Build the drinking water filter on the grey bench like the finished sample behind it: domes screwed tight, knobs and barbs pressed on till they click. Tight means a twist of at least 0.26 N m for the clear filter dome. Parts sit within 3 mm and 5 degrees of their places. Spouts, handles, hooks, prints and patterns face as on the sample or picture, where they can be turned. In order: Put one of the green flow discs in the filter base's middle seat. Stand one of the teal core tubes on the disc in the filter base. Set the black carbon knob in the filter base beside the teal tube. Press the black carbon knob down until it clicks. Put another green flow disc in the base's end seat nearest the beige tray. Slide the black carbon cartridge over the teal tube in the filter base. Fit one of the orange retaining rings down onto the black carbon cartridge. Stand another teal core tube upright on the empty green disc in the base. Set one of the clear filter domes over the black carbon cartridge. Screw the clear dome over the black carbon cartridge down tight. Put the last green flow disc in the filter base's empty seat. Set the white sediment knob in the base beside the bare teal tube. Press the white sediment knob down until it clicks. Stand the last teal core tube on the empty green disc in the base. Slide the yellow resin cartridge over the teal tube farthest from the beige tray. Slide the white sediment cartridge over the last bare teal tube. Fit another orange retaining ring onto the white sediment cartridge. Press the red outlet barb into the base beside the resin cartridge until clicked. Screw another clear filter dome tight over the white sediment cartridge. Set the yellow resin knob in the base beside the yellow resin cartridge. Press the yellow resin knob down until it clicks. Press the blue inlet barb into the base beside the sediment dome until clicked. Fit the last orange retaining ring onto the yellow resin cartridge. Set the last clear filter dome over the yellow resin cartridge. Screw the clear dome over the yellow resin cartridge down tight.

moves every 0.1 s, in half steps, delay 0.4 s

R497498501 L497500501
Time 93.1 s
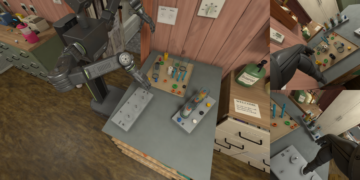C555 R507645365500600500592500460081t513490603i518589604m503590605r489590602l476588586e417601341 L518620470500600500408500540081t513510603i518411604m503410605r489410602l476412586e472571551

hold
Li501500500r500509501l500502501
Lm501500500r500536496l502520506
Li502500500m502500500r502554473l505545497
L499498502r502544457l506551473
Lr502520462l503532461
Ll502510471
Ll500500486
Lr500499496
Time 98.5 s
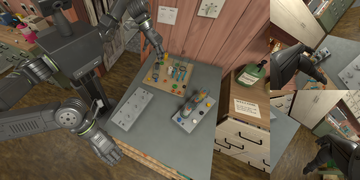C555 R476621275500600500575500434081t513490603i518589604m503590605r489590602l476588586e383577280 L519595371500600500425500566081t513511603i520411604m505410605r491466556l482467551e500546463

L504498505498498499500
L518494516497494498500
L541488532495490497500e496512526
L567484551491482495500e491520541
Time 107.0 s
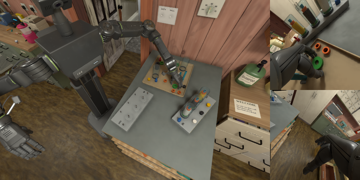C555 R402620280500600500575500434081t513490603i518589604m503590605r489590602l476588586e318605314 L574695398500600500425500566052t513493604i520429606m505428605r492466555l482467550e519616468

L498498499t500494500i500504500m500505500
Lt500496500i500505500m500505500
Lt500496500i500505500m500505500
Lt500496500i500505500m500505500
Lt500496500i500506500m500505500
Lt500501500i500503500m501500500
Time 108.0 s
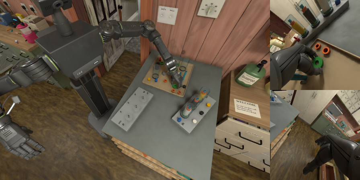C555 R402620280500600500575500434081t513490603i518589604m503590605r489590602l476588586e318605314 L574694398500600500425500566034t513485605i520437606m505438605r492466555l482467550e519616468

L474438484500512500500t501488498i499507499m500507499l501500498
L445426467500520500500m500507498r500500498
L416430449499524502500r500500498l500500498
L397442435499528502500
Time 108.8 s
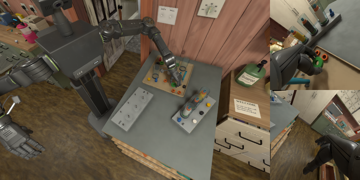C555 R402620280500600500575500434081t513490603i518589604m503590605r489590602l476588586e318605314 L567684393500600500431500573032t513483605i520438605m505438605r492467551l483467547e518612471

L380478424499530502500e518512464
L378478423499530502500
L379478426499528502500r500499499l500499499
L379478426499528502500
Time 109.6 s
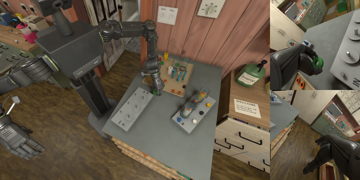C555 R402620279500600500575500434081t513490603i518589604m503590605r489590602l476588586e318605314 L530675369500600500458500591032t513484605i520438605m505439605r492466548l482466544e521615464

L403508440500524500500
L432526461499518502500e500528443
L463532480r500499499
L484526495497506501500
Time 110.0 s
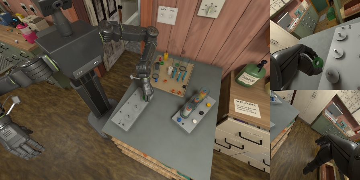C555 R402620279500600500575500434081t513490603i518589604m503590605r489590602l476588586e318605314 L511672356500600500473500596032t513484605i520438605m505439605r492466548l482465543e524621452

L494512501
hold
L499500502500500500500
hold
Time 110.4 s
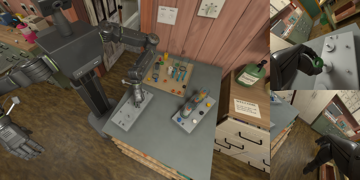C555 R402620279500600500575500434081t513490603i518589604m503590605r489590602l476588586e318605314 L498674348500600501484499599032t513484605i520438605m505439605r491465547l482465543e525626441

hold
hold
L501498503
hold
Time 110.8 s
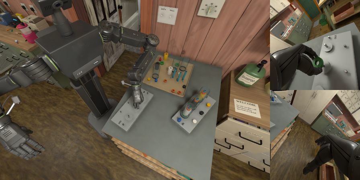C555 R402620279500600500575500434081t513490603i518589604m503590605r489590602l476588586e318605314 L497676348500600500485500599032t513484605i520438605m505439605r491464547l482465543e525627440

L501504503t499489498i500506499m500505499
L498514503t499490498i500505499m500504499
L496526502t500491498
L496538502t501492499
L498540503t501492499i499504500m500504499r500500501
L499534502t501493499l500500501
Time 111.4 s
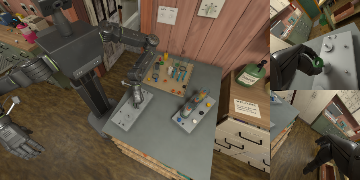C555 R402620279500600500575500434081t513490603i518589604m503590605r489590602l476588586e318605314 L497676348500600500485500599032t513484605i520438605m505439605r491464547l482465543e525627440

L501522503i499503499m500503499
L501512503r500500501
Li500503499
hold
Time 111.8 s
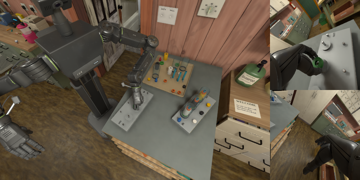C555 R402620279500600500575500434081t513490603i518589604m503590605r489590602l476588586e318605314 L497681348500600500485500599033t512484605i520439605m505438605r491464547l482465543e523629440

Ll501501501
hold
Lt501493499r500500501
hold
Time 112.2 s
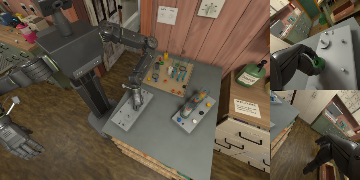C555 R402620279500600500575500434081t513490603i518589604m503590605r489590602l476588586e318605314 L497684348500600500485500599033t512484605i520438605m505438605r491464548l481465544e523630440

hold
L501500503
hold
hold
hold
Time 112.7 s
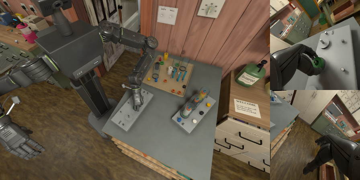C555 R402620279500600500575500434081t513490603i518589604m503590605r489590602l476588586e318605314 L497684348500600500485500599033t512484605i520438605m505438605r492465549l482466545e523630440

L500502504
L500506504
hold
hold
L499502502
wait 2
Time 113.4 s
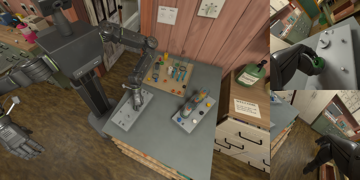C555 R402620279500600500575500434081t513490603i518589604m503590605r489590602l476588586e318605314 L497685348500600500485500599033t512484605i520438605m505438605r492465549l482466545e523631441

hold
Lt501497500i500502500m500502500
Lt499500500i500501500m500500501
Lt500501500i500499500m500499500
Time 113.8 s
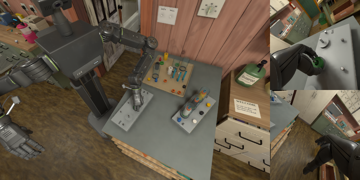C555 R402620279500600500575500434081t513490603i518589604m503590605r489590602l476588586e318605314 L497686348500600500485500599033t512484605i520438605m505438605r492465549l482466545e523631441

Lt500501500i500498500m500498500
Lt500502500i500497500m500497500
Lt500503500i500497500m500497500
Lt500504500i500496500m500495500r500500502l500500501
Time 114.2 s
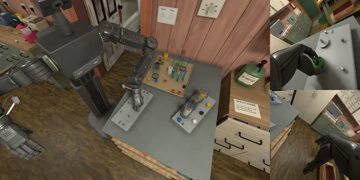C555 R402620279500600500575500434081t513490603i518589604m503590605r489590602l476588586e318605314 L497685348500600500485500599035t512485605i520438605m505438606r492465549l482466545e523631441

Lr500500503l500500502
Ll500500503
Li500499500
Li500499500r500500502
Ll500500501
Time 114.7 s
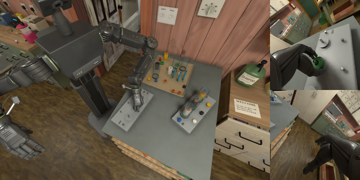C555 R402620279500600500575500434081t513490603i518589604m503590605r489590602l476588586e318605314 L497686348500600500485500599043t512489605i520433605m505433606r492465550l482466545e523631441

Ll500500501
Lr500501501
Ll500500501
hold
L501496503t500502500i500498500m500499500r500501501
L501476506
L510452511m500499500l501501500
L534432528l501501501
L562424548
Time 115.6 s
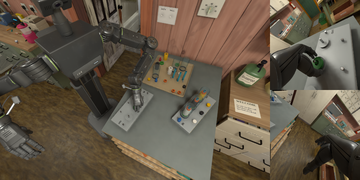C555 R402620279500600500575500434081t513490603i518589604m503590605r489590602l476588586e318605314 L497686348500600500485500599046t512490605i520431605m505431606r492466555l482466549e523631441

L589436569
L605450581
L613466588
L616474590
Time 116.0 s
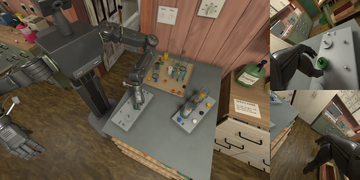C555 R402620279500600500575500434081t513490603i518589604m503590605r489590602l476588586e318605314 L500678350500600500485500599049t512492605i520430605m505430606r492466555l482467550e524628443

L616478590
L616480590
L618480591
L619480589
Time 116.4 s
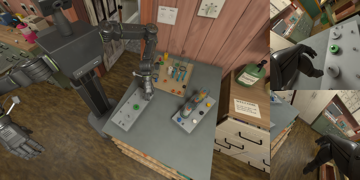C555 R402620280500600500575500434081t513490603i518589604m503590605r489590602l476588586e318605314 L517671363500600500486500599049t512492605i520430605m505430606r492466555l482467550e524617458

L619480589
L616482590
L616482590
L616482590
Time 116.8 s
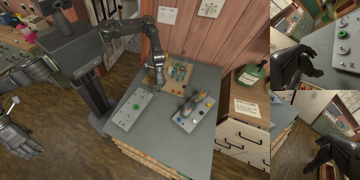C555 R402620279500600500575500434081t513490603i518589604m503590605r489590602l476588586e318605314 L536668377500600500485500599049t512492605i520430605m505430606r492466555l482467550e519609471

L616480590
L614482589e507494493
L613490588
L605500581
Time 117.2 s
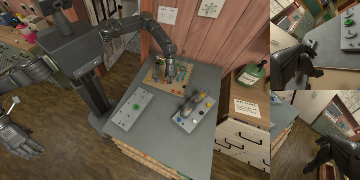C555 R402620279500600500575500434081t513490603i518589604m503590605r489590602l476588586e318605314 L555665391499600500485500599049t512492605i520430605m505430606r492466555l482467550e516606476

L579520563
L549534539
L521532520
L507520507
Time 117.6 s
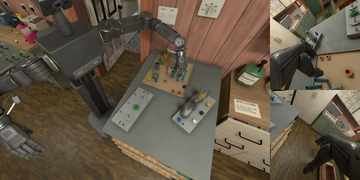C555 R402620280500600500575500434081t513490603i518589604m503590605r489590602l476588586e318605314 L574662406499600499485500599049t512492605i520430605m505430606r492466555l482467550e516605476

L501506503
hold
hold
hold
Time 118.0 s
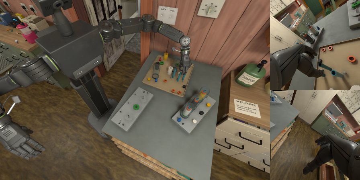C555 R402620280500600500575500434081t513490603i518589604m503590605r489590602l476588586e318605314 L582667412499600500486500599049t512492605i520430605m505430606r492466555l482467550e519608472

hold
hold
L497498498
hold
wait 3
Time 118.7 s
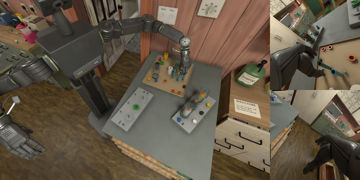C555 R402620280500600500575500434081t513490603i518589604m503590605r489590602l476588586e318605314 L582668412500600500485500599049t512492605i520430605m505430606r492466555l482467550e519608471

L499506502t500496500i500505500m500505500
L498514503
L498520503t500496500i500505500m500505500
L496520502t500496500i500505500m500506500
L497520501t500496500i500505500m500506500
L498518499t500496500i500505500m500506500
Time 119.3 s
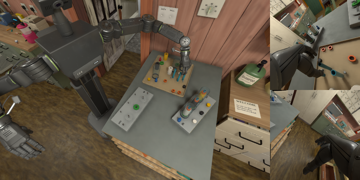C555 R402620280500600500575500434081t513490603i518589604m503590605r489590602l476588586e318605314 L582668412500600500485500599048t512491605i520431605m505431606r492466555l482467550e519608471

L500516500t500495500i500505500m500506500
L499514502t500495500i500505500m500506500
L499512502t500495500i500505500m500506500
L497512501t500495500i500505500m500506500
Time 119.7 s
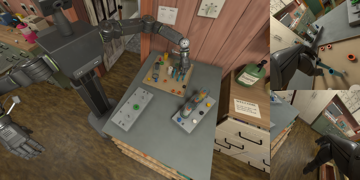C555 R402620280500600500575500434081t513490603i518589604m503590605r489590602l476588586e318605314 L582671412500600500485500599035t512486605i520438605m505439606r492466555l482467550e519609471

Lt500494500i500505500m500506500
Lt500494500i500505500m500506500
Lt500494500i500506500m500506500
Lt500494500i500506500m500506500
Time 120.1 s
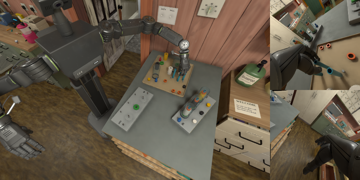C555 R402620280500600500575500434081t513490603i518589604m503590605r489590602l476588586e318605314 L582674412500600500485500599023t513481605i520444605m505446606r492466555l482467550e519610470

Lt500499499i500506499m500501499
Lt500497499i500504500m500503499
Lt500491498i499502499m500505498l500500499
Lt501485496i498503498m499507497r500500498l500500498
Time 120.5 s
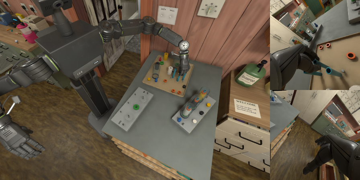C555 R402620280500600500575500434081t513490603i518589604m503590605r489590602l476588586e318605314 L582675412500600500485500599010t513474605i520450606m505453606r492466555l482467550e519611470

Lt501486496i498504498
Lt501488496r500500497l501500498
L494486499i499507498l501500498
L485464493r500500498
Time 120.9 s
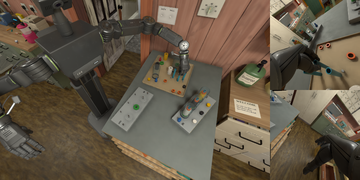C555 R402620280500600500575500434081t513490603i518589604m503590605r489590602l476588586e318605314 L582675412500600500485500599008t513474605i521453606m506455606r492466555l482467550e519611470

L464448475500502500500r500500498l500500498
L435444453500504500500
L407452434500506500500t500488496r500500498l500500498
L393460422500508500500t500487496i498508497m500506497r500500498
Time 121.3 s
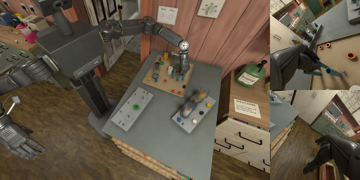C555 R402620280500600500575500434081t513490603i518589604m503590605r489590602l476588586e318605314 L582675412500600500485500599006t513472605i520452606m505455606r492467553l483467547e519611470

L386468418500508500500t500486496r500500498l500499498
L384472414r500499498
L384474414499506502500
L382474413499508502500e509494489
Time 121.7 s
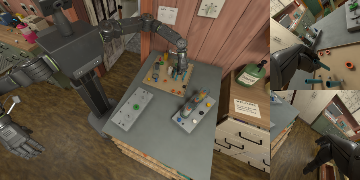C555 R402620280500600500575500434081t513490603i518589604m503590605r489590602l476588586e318605314 L574667406500600500487500599005t513472604i520452606m505456605r492467551l482467545e517607474

L384474414497508501500
L384474414497508501500
L382474416499506502500
L382474416499506502500t501486495i498509496r499499499l500499499
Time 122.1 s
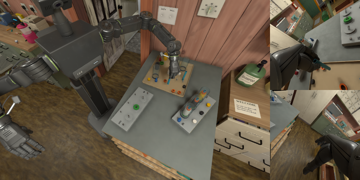C555 R402620280500600500575500434081t513490603i518589604m503590605r489590602l476588586e318605314 L556662392500600501490499600005t513471605i520452606m505456606r492466548l482466544e516605476

L384474417499506502500
L385474416499508502500
L385474416
L385474416500508500500r500499500e535514404
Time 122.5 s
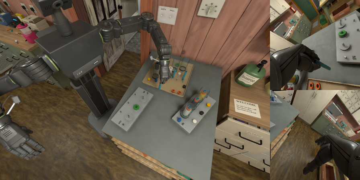C555 R402620280500600500575500434081t513490603i518589604m503590605r489590602l476588586e318605314 L538658378500600500494500600005t513471605i520452606m505456606r492466548l482466543e519605473

L386480418
L389488420498506499500
L404504434497506501500
L434524455
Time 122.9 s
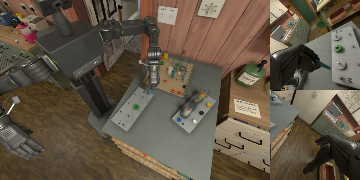C555 R402620279500600500575500434081t513490603i518589604m503590605r489590602l476588586e318605314 L519654364500600500498500600005t513471605i521452605m505456606r491465547l482465543e524608462

L462532477t501490497i498507497m500504498
L484524492
hold
Li498507498
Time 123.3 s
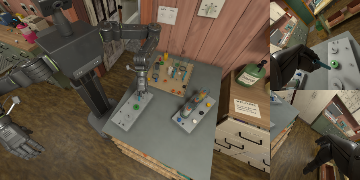C555 R402620279500600500575500434081t513490603i518589604m503590605r489590602l476588586e318605314 L502652351501600500501500600005t513471605i521452605m505456606r491464547l482465543e528611445

hold
L501500503
hold
hold
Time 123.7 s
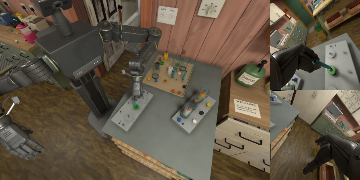C555 R402620279500600500575500434081t513490603i518589604m503590605r489590602l476588586e318605314 L497656348500600500503500600005t513472605i520452605m505456606r491464547l482465543e528614440

hold
hold
L500500504
hold
hold
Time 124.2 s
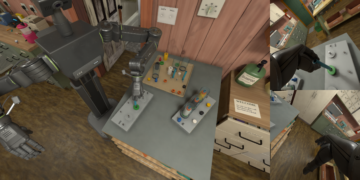C555 R402620279500600500575500434081t513490603i518589604m503590605r489590602l476588586e318605314 L497656348500600500503500600005t513472605i520452606m505456606r491464547l482465543e528615440

L501498503
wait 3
L502502504497500498500t500490497i498508497m500503499
L504504505491500495500
L503508507
L501508506
L500508504
L499508502
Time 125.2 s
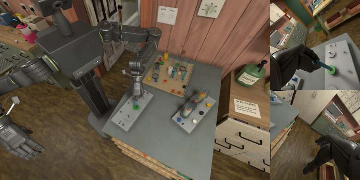C555 R402620279500600500575500434081t513490603i518589604m503590605r489590602l476588586e318605314 L497656348500600499503501600005t513472605i520452606m505456606r491464547l482465543e528615441

hold
hold
hold
hold
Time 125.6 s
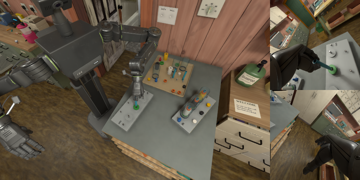C555 R402620279500600500575500434081t513490603i518589604m503590605r489590602l476588586e318605314 L498658349502600496503504600005t513472605i520452606m505455606r491464547l482465543e528616443

L501500503
L502502501
L500508500
L500512500
L499516502
L501516503
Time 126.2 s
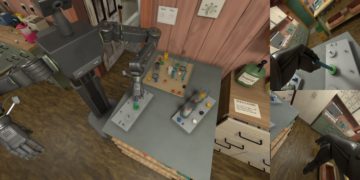C555 R402620279500600500575500434081t513490603i518589604m503590605r489590602l476588586e318605314 L498659348502600496503504600005t513472605i520452606m505455606r491464547l482465543e528616443

hold
Lt500489497i498509497m500505498
Lt500488496
Lt501486495i498510496m499506497
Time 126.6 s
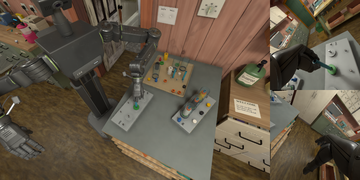C555 R402620279500600500575500434081t513490603i518589604m503590605r489590602l476588586e318605314 L498661348502600496503504600005t513472605i520452606m505455606r491464547l482465543e527617442

Lm499505497
hold
L497508501501500498500
L495516497508500495500
